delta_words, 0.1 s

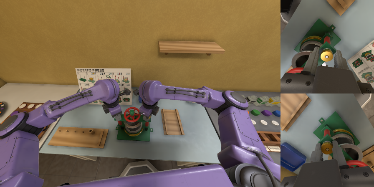R 41 471 245, 0 100 0, -57 0 -82, 27. L -129 471 252, 0 100 0, -49 0 87, 39. Base. Head -6 49. Camera 670, 0 75 66, 100 0 0

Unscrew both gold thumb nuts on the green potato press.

R near 1 tipaway 0 close 10 L right 1 tipaway 0 B500500500 E500500
